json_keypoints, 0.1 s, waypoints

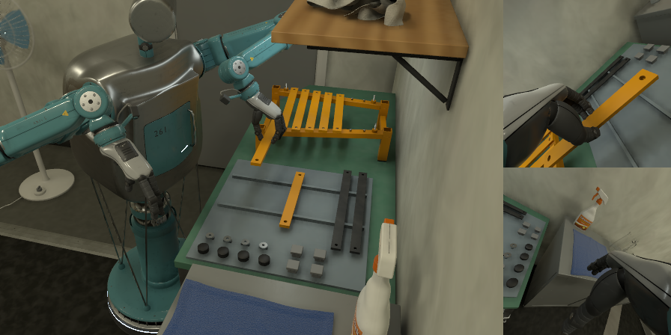R 401 -340 263, 0 0 -100, 98 -21 0, 96, tips 15 -12 123, 21 106 124, 4 106 125. L 412 139 185, 0 0 -100, -94 -34 0, 23, tips 15 -27 124, 24 -65 125, 7 -65 125. Base. Camera 1017 -815 852, -47 68 -57, 82 57 -1
{"right": {"points": [400.6, -340.3, 382.7, 344.1, -328.0, 262.6, 457.6, -352.0, 262.8], "thumb": [15.0, -12.0, 123.1], "index": [21.2, 105.7, 124.2], "middle": [4.1, 106.3, 125.3]}, "left": {"points": [411.7, 138.8, 304.8, 391.8, 131.3, 184.7, 432.4, 146.0, 184.8], "thumb": [14.8, -27.0, 124.5], "index": [24.4, -65.1, 125.0], "middle": [6.8, -65.4, 125.5]}, "base": [0.0, 0.0, 0.000]}

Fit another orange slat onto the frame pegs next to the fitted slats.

{"right": {"points": [400.5, -340.2, 383.6, 344.0, -328.0, 263.5, 457.4, -352.0, 263.7], "index": [21.2, 105.6, 124.3]}, "left": {"points": [427.7, 190.2, 305.2, 414.2, 185.5, 185.1, 441.9, 195.4, 185.2], "thumb": [17.0, -50.9, 116.8], "index": [22.3, -54.4, 121.9], "middle": [6.2, -53.3, 120.8]}, "base": [0.3, -0.4, 0.000]}
